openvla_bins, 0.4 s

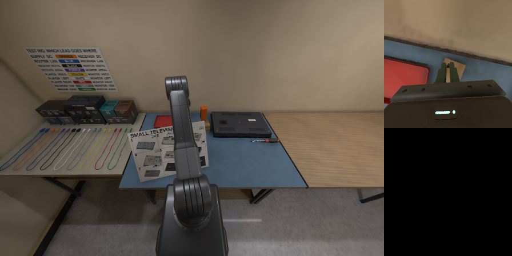R -81 -159 1138, -10 43 90, 96 -21 21, 8. Base. Head 0 45. Camera 757, 0 -71 -71

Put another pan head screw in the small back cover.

134 121 121 128 128 128 0 128 128 128 128 128
